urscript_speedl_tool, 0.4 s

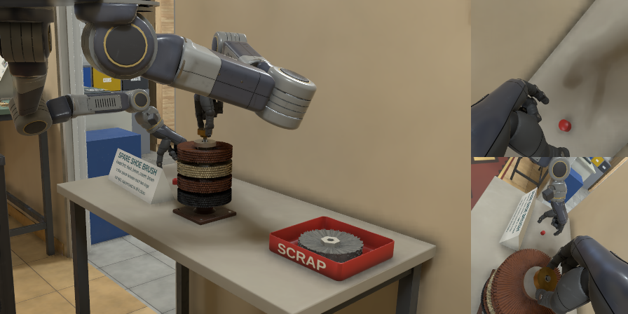R -71 249 1316, 0 100 1, -40 0 92, 18, tips 16 24 124, 15 69 125, 7 45 62, -10 43 56, -22 42 51. L -177 421 1588, 0 100 0, -93 0 -37, 52, tips 15 -1 124, 15 -92 125, 6 -43 75, -10 -40 66, -21 -40 59. Base. Camera 473, 0 23 97, 100 -2 0

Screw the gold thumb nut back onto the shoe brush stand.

speedl(in_tool([0.001, 0.000, 0.017, 0.00, 0.00, 0.00]), a=5) # right
rq_move(246) # right
set_thumb([0.000, 0.000, 0.000]) # right
set_index([0.000, 0.000, 0.000]) # right
set_middle([0.000, 0.000, 0.000]) # right
set_ring([0.000, 0.000, 0.000]) # right
set_little([0.000, 0.000, 0.000]) # right
speedl(in_tool([0.000, 0.000, 0.000, 0.00, 0.00, 0.00]), a=5) # left
rq_move(118) # left
set_thumb([0.000, 0.000, 0.000]) # left
set_index([0.000, 0.000, 0.000]) # left
set_middle([0.000, 0.000, 0.000]) # left
set_ring([0.000, 0.000, 0.000]) # left
set_little([0.000, 0.000, 0.000]) # left
set_base([0.000, 0.000, 0.000])
